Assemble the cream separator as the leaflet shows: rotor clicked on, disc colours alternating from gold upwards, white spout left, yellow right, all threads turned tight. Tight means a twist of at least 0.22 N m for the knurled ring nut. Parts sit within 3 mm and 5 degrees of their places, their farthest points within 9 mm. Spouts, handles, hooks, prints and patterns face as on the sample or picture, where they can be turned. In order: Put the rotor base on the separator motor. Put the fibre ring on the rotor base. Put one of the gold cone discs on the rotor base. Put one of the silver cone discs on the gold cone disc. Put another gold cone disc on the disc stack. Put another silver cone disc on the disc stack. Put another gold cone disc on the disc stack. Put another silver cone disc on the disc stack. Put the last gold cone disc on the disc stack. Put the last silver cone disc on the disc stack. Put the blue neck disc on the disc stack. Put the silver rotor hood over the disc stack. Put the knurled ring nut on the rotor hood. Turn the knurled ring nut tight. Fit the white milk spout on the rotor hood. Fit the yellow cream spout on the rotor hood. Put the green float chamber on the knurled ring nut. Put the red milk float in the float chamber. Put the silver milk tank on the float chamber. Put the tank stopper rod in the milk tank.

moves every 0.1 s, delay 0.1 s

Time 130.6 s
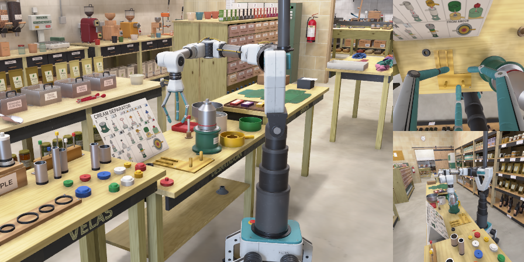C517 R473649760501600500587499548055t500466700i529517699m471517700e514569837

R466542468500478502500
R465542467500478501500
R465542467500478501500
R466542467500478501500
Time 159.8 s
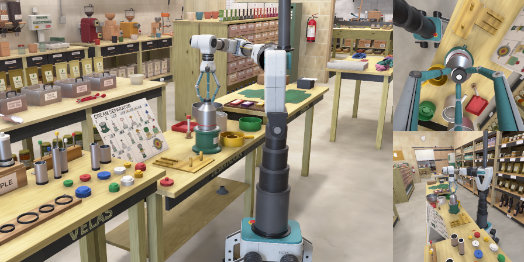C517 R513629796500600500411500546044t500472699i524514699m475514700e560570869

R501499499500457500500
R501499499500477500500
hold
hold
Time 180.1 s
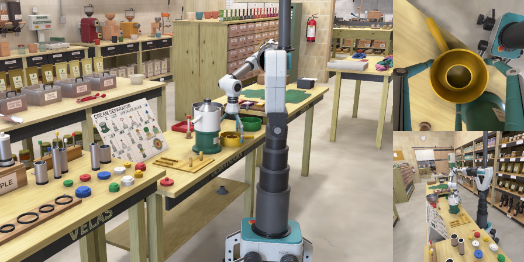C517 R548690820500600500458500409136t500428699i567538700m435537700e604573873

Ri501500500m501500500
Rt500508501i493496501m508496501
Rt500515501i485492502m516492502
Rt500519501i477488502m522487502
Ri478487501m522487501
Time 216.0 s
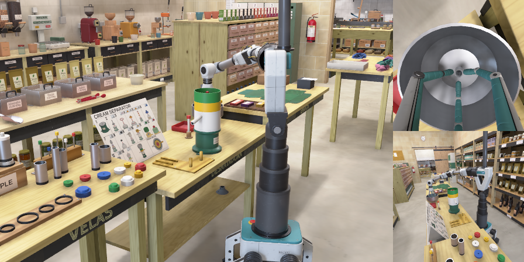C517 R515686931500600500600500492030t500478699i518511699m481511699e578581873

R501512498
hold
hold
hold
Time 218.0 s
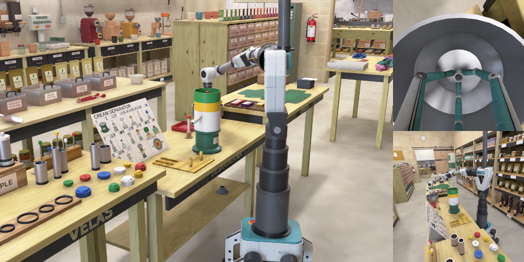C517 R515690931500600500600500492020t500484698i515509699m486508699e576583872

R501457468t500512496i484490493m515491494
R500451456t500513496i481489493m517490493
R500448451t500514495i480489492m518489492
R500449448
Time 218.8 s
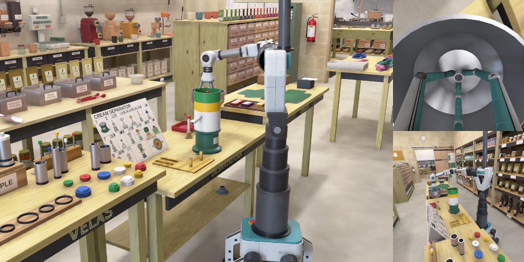C517 R515660903499600501600501492019t500485698i514509699m486508698e598572874

R499450448
R499450448
R499450448
R499451448
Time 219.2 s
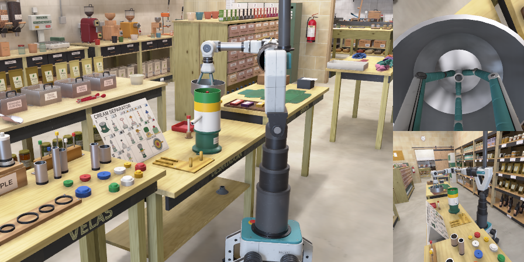C517 R514641883500600500600500492019t500485698i514509699m486508698e604570873

R499451447
R499452446
R499453445
R499455445
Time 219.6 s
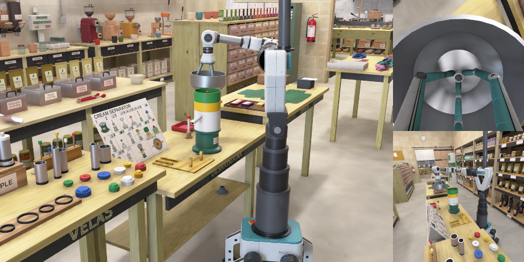C517 R514627867500600500600501492019t500485698i514509699m486508698e603569873

R499456444
R499458442
R499460440
R499464438e465495500
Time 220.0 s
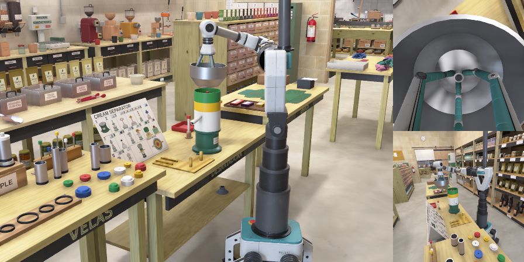C517 R513611845500600500600500492019t500485698i514509699m486508698e592568874

R499467437
R499473435
R499480433
R499488431
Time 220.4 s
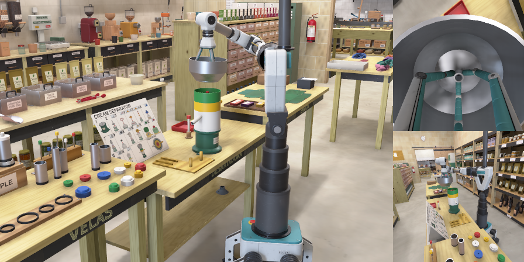C517 R513602823500600500600500492019t500485698i514509699m486508698e576566873

R499494431
R500501435t500513496i481488492m519490492
R500507443
R500513461
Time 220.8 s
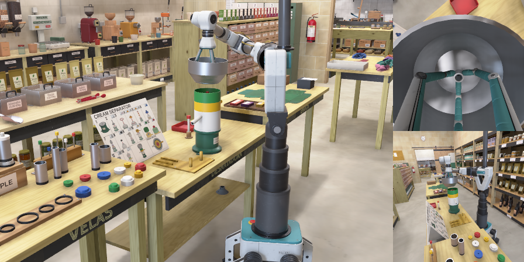C517 R513602801500600500600500493019t500485698i515508699m486508698e557565868

R501516478e499490500
R502512491e511489504
R502505497
hold
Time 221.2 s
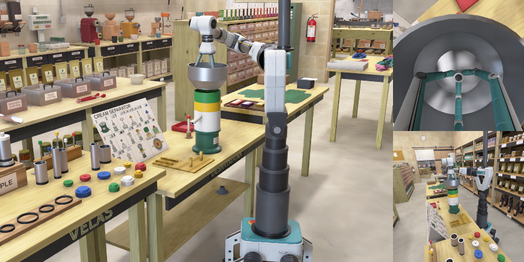C517 R513607796500600500600500492019t500485698i515508699m486508698e555563867

hold
hold
hold
hold
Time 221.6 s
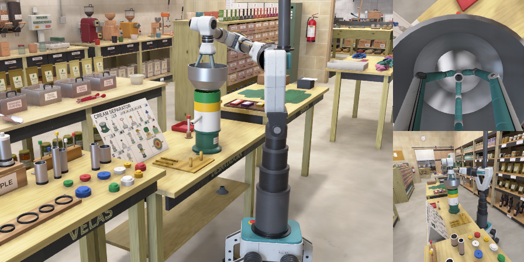C517 R512607796500600500600500492019t500485698i515508699m486508698e555563867

R500499499500500499500
R500501499500500497500
R500506499
R501510499
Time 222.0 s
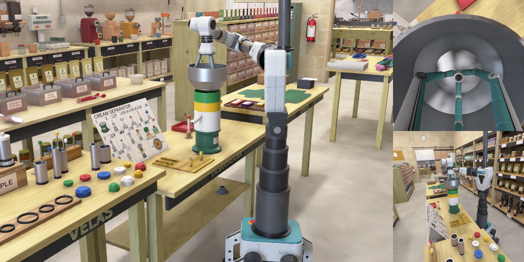C517 R512608796502600500600498492019t500485698i515508699m486508698e555563867

R501510499
R502507498
R501503498i480489492m519489492
hold
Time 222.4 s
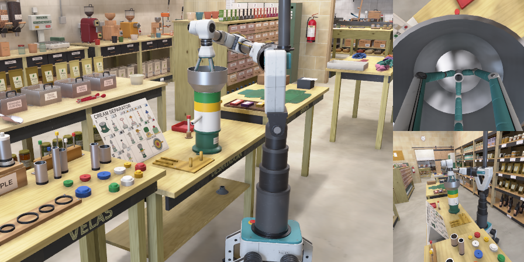C517 R513611796503600500600497492019t500485698i515508699m486508698e555564867

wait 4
R501499499
hold
hold
R501500499t500506498i490494496m510494496
R501499498t500499500i500500501m500500501
Ri501500500m499500500
R501497498t500499500i501501500m499501500
R501490499t500499500i501501499m498501499
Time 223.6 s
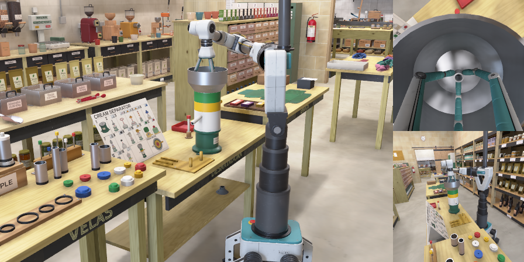C517 R513612796503600500600497492023t500483698i516509699m485508699e555565867

R501480499t500498500i502501500m498501500
R500462499t500493500i505503500m494503500
R499447500t500493501i505503501m494503501e499472496
R498436503e503462496
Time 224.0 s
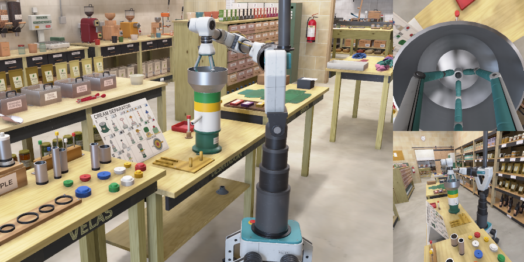C517 R512604796503600499600497492032t500477699i520512699m481511699e554560866

R496433508i502501500m498502500e510455496
R492440518t500499500m499501500e515461497
R487452528e521469500
R481472541e526481504
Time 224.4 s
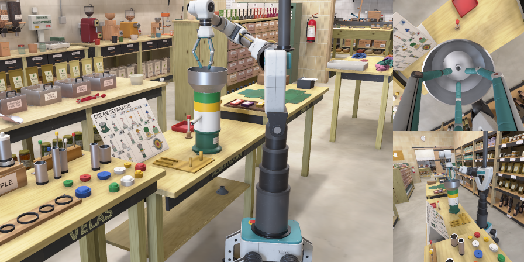C517 R511584799503600500600497492039t500474699i522513699m477513699e555548865

R476491551501500501500e525496507
R473507557e521511510
R472517558e517517510
R472524557
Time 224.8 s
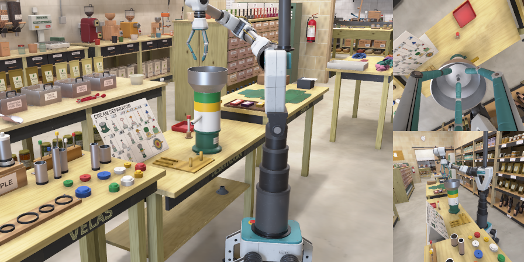C517 R503579815502600499600498493039t500474699i522513699m477513699e563544866

R474529555501500501500
R476536551
R478544545
R483552537
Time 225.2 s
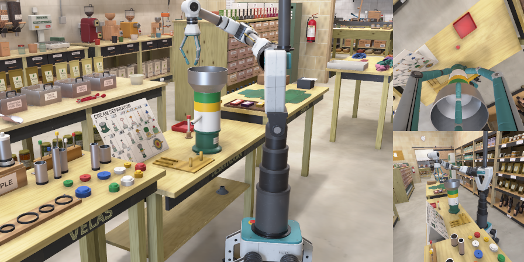C517 R493589835502600499600498493039t500474699i522513699m477513699e566550869

R487559528
R491563519501500502500
R495566511e512519505
R498568505
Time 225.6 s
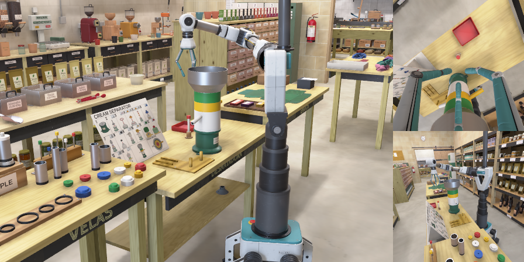C517 R486612847502600500600498493039t500474699i522513699m477513699e569559871

R500568501
R501569499
R501569499
R501567499500500501500
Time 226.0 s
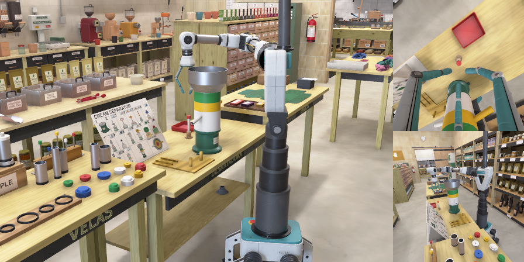C517 R486636848501600500600499493039t500474699i522513699m477513699e571565872

R501562499
R502550499
R501535498
R501518498500500501500
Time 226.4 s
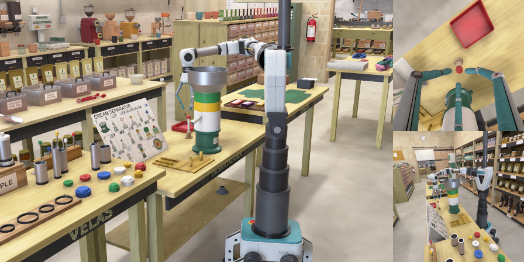C517 R486655848501600500600499493039t500474699i522513699m477513699e570569872

R501507498
hold
hold
hold
